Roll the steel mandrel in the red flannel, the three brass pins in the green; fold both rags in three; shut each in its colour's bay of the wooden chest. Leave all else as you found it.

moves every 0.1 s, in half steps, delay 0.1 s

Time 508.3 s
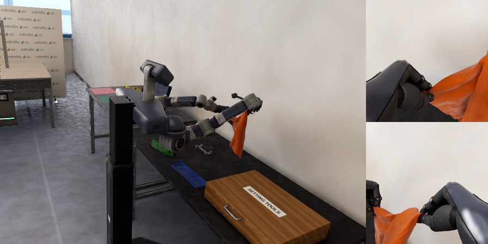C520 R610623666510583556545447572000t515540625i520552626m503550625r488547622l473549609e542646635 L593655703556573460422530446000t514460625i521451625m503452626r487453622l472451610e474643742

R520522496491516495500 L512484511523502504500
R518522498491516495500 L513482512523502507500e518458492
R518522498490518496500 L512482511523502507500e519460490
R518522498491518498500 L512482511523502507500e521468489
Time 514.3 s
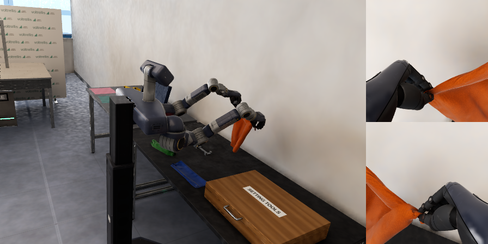C520 R621648667514587547584464541000t516541625i525552626m503549626r488547622l473549609e533661638 L600632711538590521412542479000t514460625i521450626m503452626r487453622l472451610e504646723

R483510498518500516500 L488470484506498500500
R483512498518500516500 L488470484506500500500
R482512500519500514500 L488470484504500501500
R480512501518500516500 L488472484504500501500
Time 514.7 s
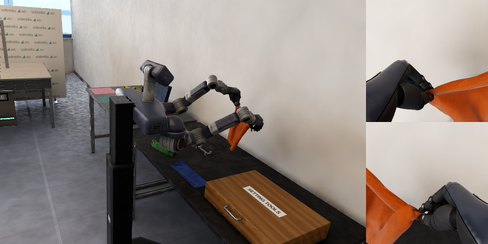C520 R617650668504581559588469536000t516541625i525552626m503549626r488547622l473549609e530663638 L598626708537589525412542480000t514460625i521450626m503452626r487453622l472451610e506642722

R479510503518500516500 L486472485504500501500
R480510504518500516500 L488474484507498501500
R480510504518500516500 L488474481507498501500
R480510504518500516500 L489474479507498501500
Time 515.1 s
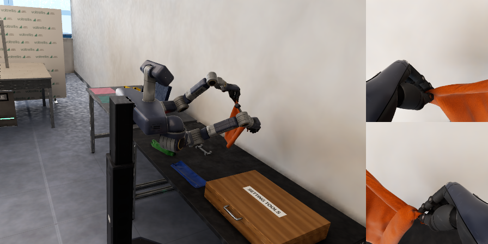C520 R612653670495572570591475532000t516541625i525552626m503549626r488547622l473549609e527663640 L595620705536588529412543481000t514460625i521450625m503452626r487453622l472451610e507637721

R479510505518500516500 L489474479509498502500
R478508507518500516500e482498508 L490476478509500502500
R478506507518500516500e482496508 L490476478508500500500
R478504507518500516500e482498508 L489478479508498500500
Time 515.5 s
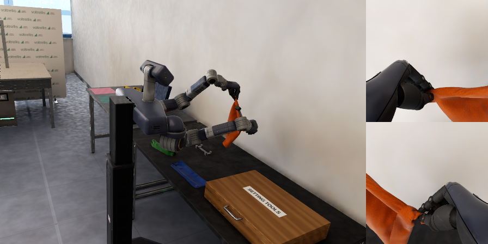C520 R608654672487560579594483529000t516541625i524552626m503549626r488547622l473549609e523663641 L593615701535587535411543483000t514460625i521450625m503452626r487453622l472451610e509633718

R479504505518500516500 L489478479509498502500
R478504507519500514500 L489480479509498502500
R479502505519500514500t501523491 L489480479510498501500e502476491
R478502507518500516500 L489482479511498502500
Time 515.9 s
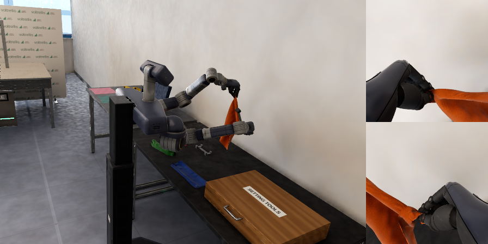C520 R603655674481546587596490527000t516541625i524552626m503549626r488547622l473549609e519664643 L591611698534585541411543484000t514460625i521450625m503452626r487453622l472451610e510628716

R478502507518500516500 L489482479511500502500
R478502507518500516500 L489484479510498501500
R481502507515500513500 L492486482510498501500
R485500505512500511500 L495490485507500501500
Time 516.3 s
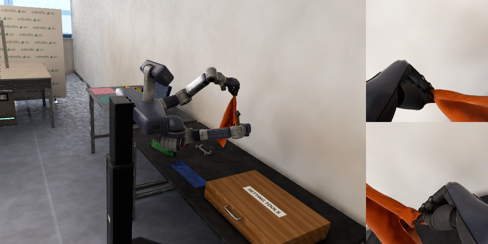C520 R598655676476530592597498526000t516541625i525552626m503549626r488547622l473549609e514663644 L590607694532581549411543486000t514460625i521450625m503452626r487453622l472451610e511624713

L495494490
R497500500501500501500
hold
hold
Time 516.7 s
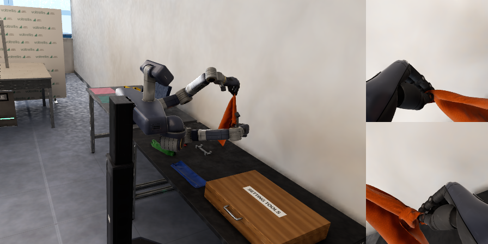C520 R597655677475526593597500526000t516541625i525552626m503549626r488547622l473549609e513663645 L589607693532580550411543488000t514460625i521450625m503452626r487453622l472451610e511623713

hold
hold
hold
hold
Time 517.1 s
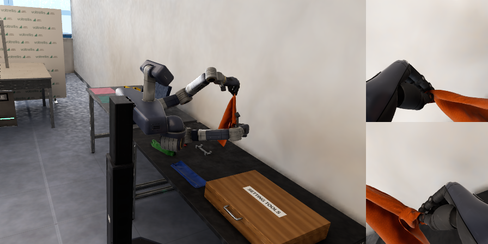C520 R597655677475526593597500526000t516541625i525552626m503549626r488547622l473549609e513663645 L589607693532580550411543488000t514460625i521450625m503452626r487453622l472451610e511623713

hold
hold
hold
hold
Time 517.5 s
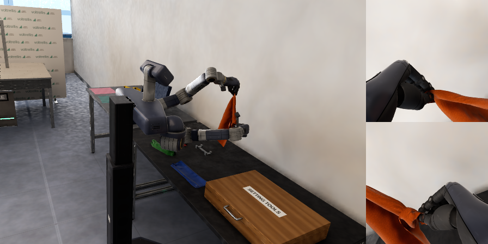C520 R597655677475526593597500526000t516541625i525552626m503549626r488547622l473549609e514663645 L589607693532580550411543488000t514460625i521450625m503452626r487453622l472451610e511623713

hold
R497498497501500501500t501520492i495487495m501495497r500502500l499502500
Rt500505497i497500499m500507500r500507500l497509501
Rt499485499i498516500m500519500r498526503l498521501
